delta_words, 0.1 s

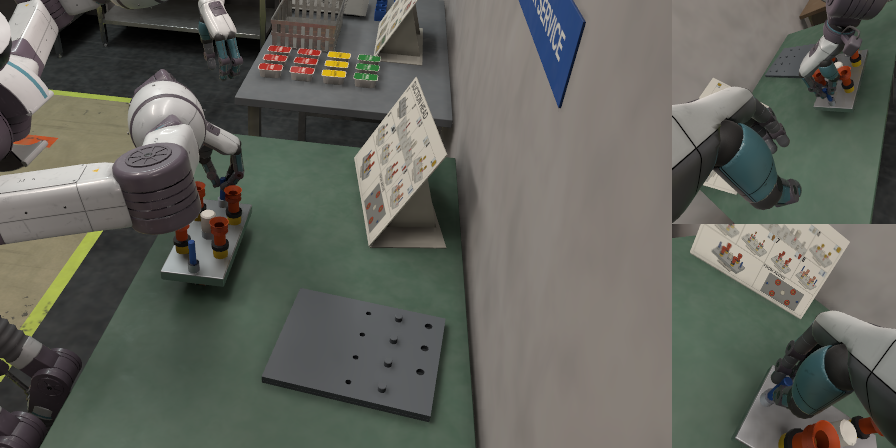R -218 842 1300, 1 100 0, 100 -1 -3, 0, tips 21 46 152, 33 68 155, 8 66 154. L -256 677 1570, 0 100 0, -62 0 78, 50, tips 21 -23 153, 30 -93 155, 6 -94 154. Base. Camera 981, 4 59 81, 100 -6 0

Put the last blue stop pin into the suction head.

R right 0 tipaway 0 close 1t501508497i500498498m501500498 L right 0 close 1t500500500i500500500m500500500 B500500500
